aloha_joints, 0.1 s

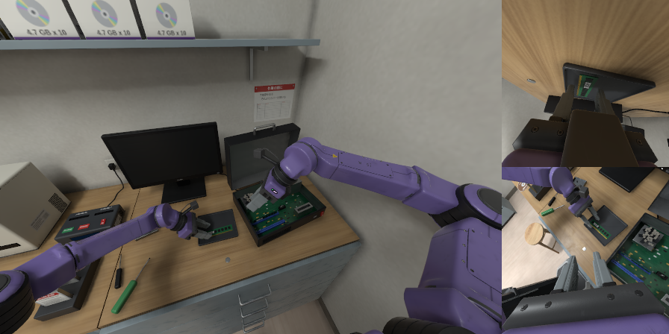R joints 107 67 86 122 92 75 -22, 455 -132 287, 18 54 -82, 83 -53 -17, 30. L joints 83 31 71 76 117 49 -80, 567 39 35, 2 -64 -76, 100 3 0, 41. Torso joints 778. Camera 133 -25 687, 76 -23 -61, -29 -96 0
[1.444, 0.544, 1.235, 1.322, 2.048, 0.855, -1.405, 0.44, 1.870, 1.166, 1.508, 2.123, 1.600, 1.310, -0.390, 0.32, 0.778]

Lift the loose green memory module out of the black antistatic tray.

[1.419, 0.533, 1.238, 1.299, 2.050, 0.845, -1.421, 0.44, 1.870, 1.166, 1.508, 2.123, 1.600, 1.310, -0.390, 0.32, 0.778]
